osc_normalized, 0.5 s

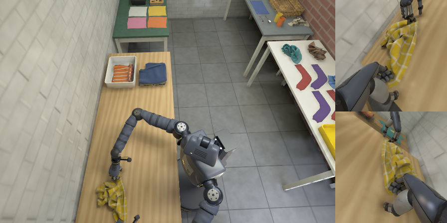R 581 -184 17, -3 -4 -100, 59 80 -5, 34, tips 15 22 125, 21 71 125, 4 71 125, -13 72 122, -28 74 110. L 636 153 16, -3 4 -100, -65 76 5, 35, tips 15 -22 125, 21 -71 125, 3 -72 125, -13 -72 122, -27 -74 110. Base. Camera 356 256 1423, -20 -49 -85, -93 38 -1

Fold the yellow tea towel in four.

[-0.146, -0.005, 0.000, -0.014, 0.001, -0.406, 0.29, 0.000, 0.000, 0.000, 0.006, -0.002, 0.000, 0.000, 0.000, 0.000, 0.000, 0.000, 0.000, 0.000, 0.000, 0.000, -0.101, 0.036, 0.001, 0.010, 0.008, 0.232, 0.29, 0.000, 0.000, 0.000, 0.000, 0.001, 0.006, 0.007, 0.002, 0.006, 0.000, 0.000, 0.000, 0.000, 0.000, 0.000, 0.000, 0.000, 0.000]
